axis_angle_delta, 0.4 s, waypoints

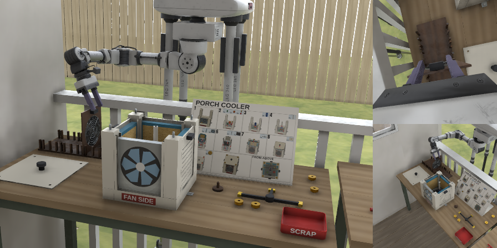R 575 -327 208, 0 42 -91, 100 -1 0, 54. Base. Camera 2147 493 658, -93 -25 -29, -27 96 3

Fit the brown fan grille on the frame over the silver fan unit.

position: 0.0 0.0 -2.7; rotation: -0.24 0.51 -0.82 1.0; gripper: 1.4
base: 0.0 0.0 0.0
